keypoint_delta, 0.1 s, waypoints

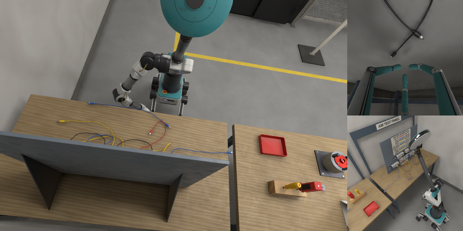R -148 1885 682, -39 77 -51, 48 -31 -82, 25, tips 0 -19 200, 17 10 200, -17 9 200. Base. Camera 1964, 12 89 44, 99 -13 0

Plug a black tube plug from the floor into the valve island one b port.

R501507501488494509475497513t500500500i500500500m500501500 B500500500
